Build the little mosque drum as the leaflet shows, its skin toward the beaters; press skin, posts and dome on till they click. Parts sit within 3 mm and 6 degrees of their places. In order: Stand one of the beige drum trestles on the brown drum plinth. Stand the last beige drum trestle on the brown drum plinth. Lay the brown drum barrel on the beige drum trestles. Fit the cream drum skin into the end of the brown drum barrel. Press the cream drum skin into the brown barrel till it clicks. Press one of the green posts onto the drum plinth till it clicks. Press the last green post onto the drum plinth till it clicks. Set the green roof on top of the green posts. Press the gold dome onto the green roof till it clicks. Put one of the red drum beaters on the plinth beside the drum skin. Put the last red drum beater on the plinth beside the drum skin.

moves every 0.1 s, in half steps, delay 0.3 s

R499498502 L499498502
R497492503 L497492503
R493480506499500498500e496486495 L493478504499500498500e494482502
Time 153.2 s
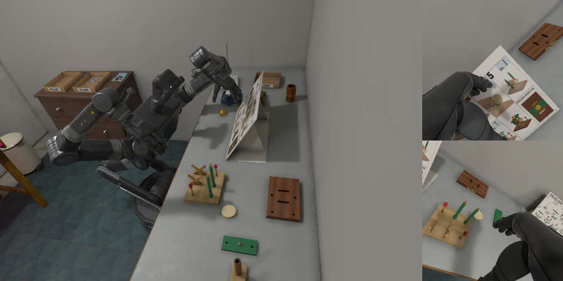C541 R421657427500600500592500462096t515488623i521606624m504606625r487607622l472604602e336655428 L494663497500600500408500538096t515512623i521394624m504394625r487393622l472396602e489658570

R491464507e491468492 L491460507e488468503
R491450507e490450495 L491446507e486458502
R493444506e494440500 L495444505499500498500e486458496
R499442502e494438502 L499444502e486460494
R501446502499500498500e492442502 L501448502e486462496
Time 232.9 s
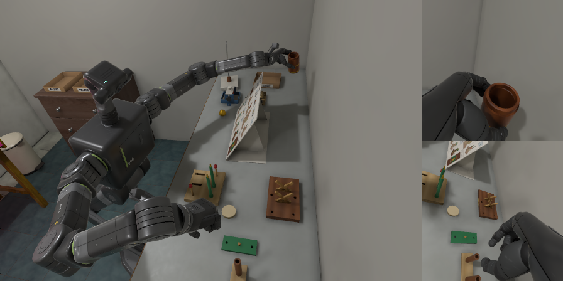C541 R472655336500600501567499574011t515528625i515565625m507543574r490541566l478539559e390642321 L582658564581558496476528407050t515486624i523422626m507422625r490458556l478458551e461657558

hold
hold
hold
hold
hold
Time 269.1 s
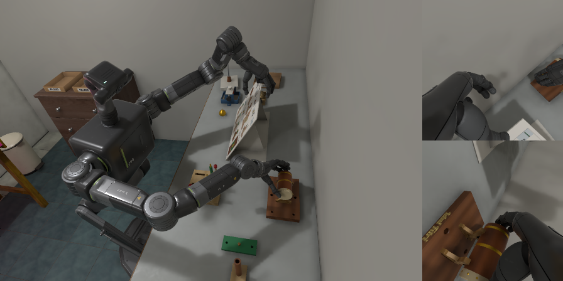C541 R541707412565570471532510594096t516480619i521614619m504615621r487615617l472611598e437669362 L524637467500600500407500537067t515495624i524412625m506412625r490460566l478461560e478641529

R496442499
R496444499l500503498
R498458499
R498476499
R498490501
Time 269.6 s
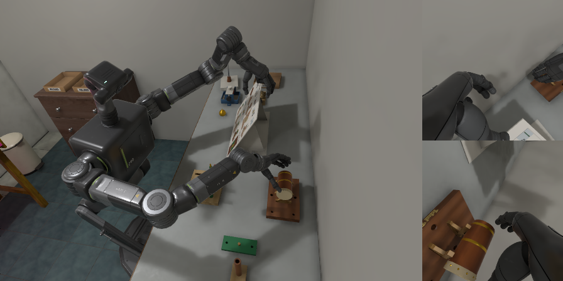C541 R541696412565570471532510594096t515480619i521614619m504615621r487615617l472609599e438664362 L524637467500600500407500537067t515495624i524412625m506412625r490460566l478461560e478641529

hold
R498496499
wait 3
Lt500501500i499498500m500503499
Lt500506501i497492501m499520493
Lt500512500i494487500m499537475
Lt500515498i493486498m500537459
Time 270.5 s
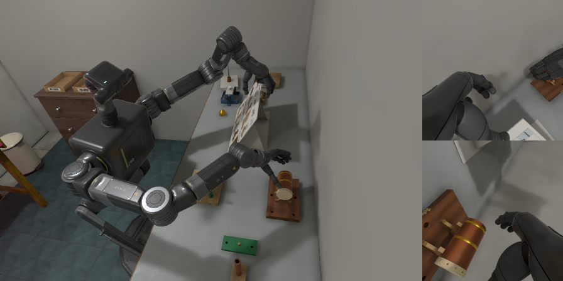C541 R541693412565570471532510594096t515480619i521614619m504615621r487615617l472612597e438662362 L524637467500600500407500537067t515495624i523412625m506412625r490460566l478461560e478641529

Lt501511498i497491498m500522462
Li498496499m500507480
Li498499500m501503492
Lm501500495
Lt500494501i499501500
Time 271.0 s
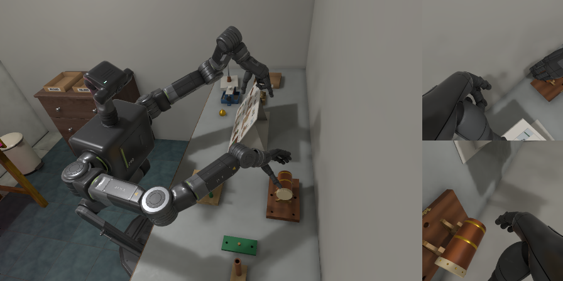C541 R541694412565570471532510594096t515480619i521614619m504615621r487615617l472612597e438662362 L524637467500600500407500537071t515511623i517395624m506456581r490460566l478461560e478641529

R484496488503502503500 L485508490500506500500t500488501i500505501
R466496474506504507500 L469522480500512500500t499485501i500510501
R444494456507508510500 L451538466500520500500t499487500i500510500
R428492444511510516500e459492431 L435550454500526500500t500487500i500507499
R419492434513512517500e452490426 L427560448500530500500t500487500i500508499
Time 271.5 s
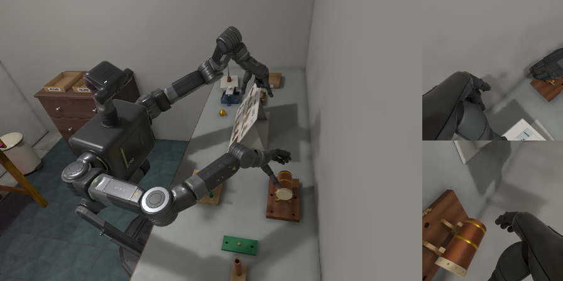C541 R539693411564571471533509594096t515480619i521614619m504615621r487615617l472612597e436662359 L523639466500600500408500539059t516503624i515402626m507456575r490460566l478461560e478643530

R418492432514512519500e446494428 L425560449500532500500t500486500i500511500
R416492433514512519500e443498433 L425562449501532502500t500489500i500512500
R414494433514512521500e438500435 L425564449501532502500t500491500i500512500
R414492431514512521500e435500440 L425562449499534502500t500494500i500512500
R416492431514512519500e432500443 L424562447498534501500t500499499i500504499m500500499l500499499
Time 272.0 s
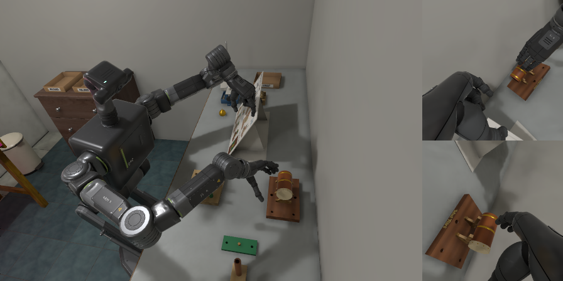C541 R520692396551582473540504591096t515480619i521614619m504615621r487615617l472612597e423661340 L506653454500600500421500561030t515482624i515418625m507456575r490460566l478461560e479652532

R416494433514512519500 L425562449500532500500t500502500i500501500
R416494433514512519500 L425564449500532500500t500501500i500501500l501500500
R416492431514512521500 L427562450500532500500t501492499i501510499m500500499r500500499l501500499
R416492433514512521500 L432556453500530500500t501500500i500501500m500500501r500500501l500500501
R416494433514512519500 L443546462501524502500t500498500i500502500r500500501e507520475
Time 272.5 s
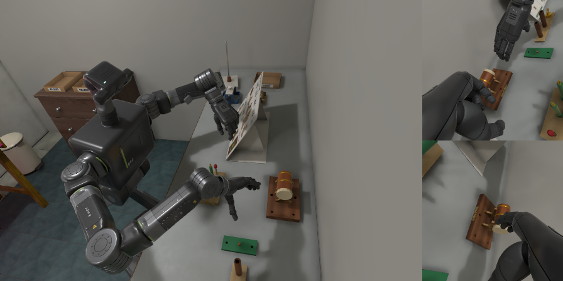C541 R497692378534592480550501587096t515480619i521614619m504615621r487615617l472612597e404661325 L487670440500600500442500581020t515477624i515428625m507456574r490460566l478461559e481660529

R416494431514512519500 L457534473499518502500t499502501i499498501l500500501
R416494433514510519500 L475518486498510501500
R417494434514510521500 Lr500500499
R421494435514512519500e427494486 L498498501
R426494438511512518500
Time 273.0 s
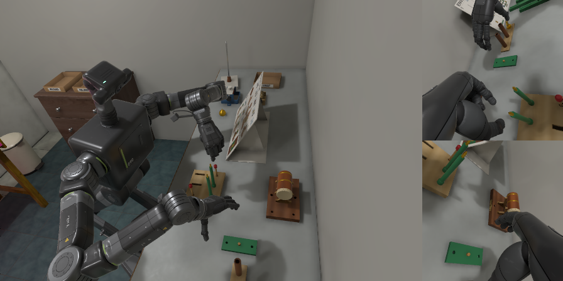C541 R475691360517598489559499581096t515480619i521614619m504615621r487615617l472612597e384662316 L473683430500600500461500592016t515475624i515432626m507456575r490460567l478461560e482666523

R438494449511508516500
R455496465508506512500
R474496482
R490498495
hold
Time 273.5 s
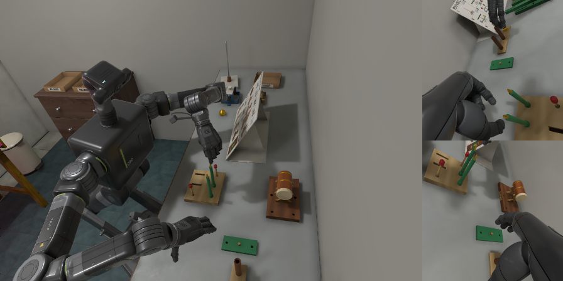C541 R456690345502600499566499576096t515480619i521614619m504615621r487615617l472612597e368662314 L472683430500600500462500592016t515475625i515432626m507456575r490460566l479461560e482666523

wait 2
R499496502
hold
R500496506 L501500504
L502500506
hold
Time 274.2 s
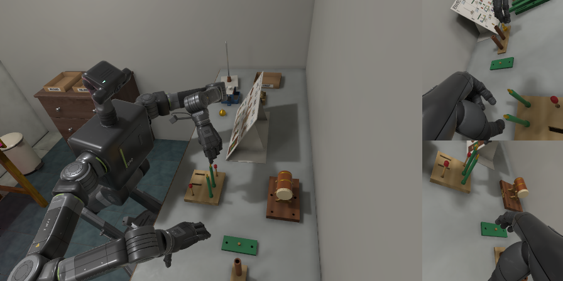C541 R454690343500600500566500575096t515480619i521614619m504615621r487615617l472612597e367662314 L472683430500600500461500592016t515475625i515432626m507456575r490460566l479461560e482666523

hold
hold
L499514502
L499532502
L499546502
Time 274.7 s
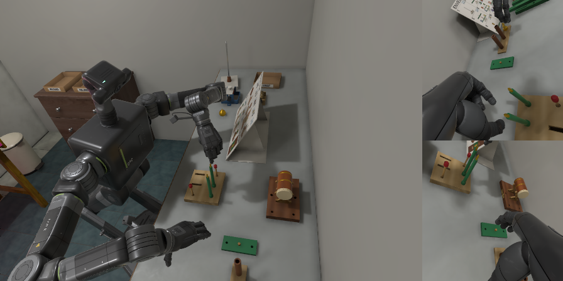C541 R454690344500600500566500575096t515480619i521614619m504615621r487615617l472612597e367662314 L473683430500600500461500592016t515475625i515432626m507456575r490460566l479461560e482666523

L499550502t500496500i500504500
L499546502t500494500i500507500
L497536503t500494500i500507500
L499518502t500495500i501507500
L499506502t500495500i501507500
